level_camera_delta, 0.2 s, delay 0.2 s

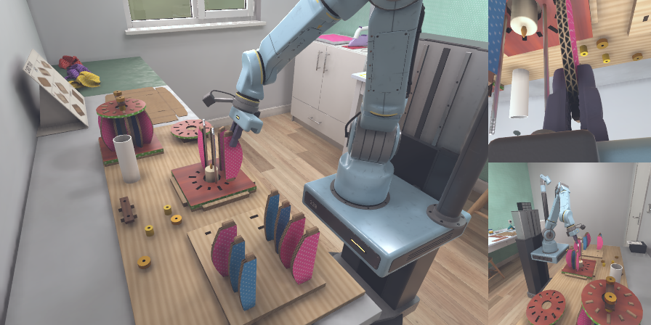R -33 359 690, -35 92 -17, 42 -1 -91, 7. Base. Camera 540, 0 53 85, 100 0 0

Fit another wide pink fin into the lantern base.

R503509540500552500498
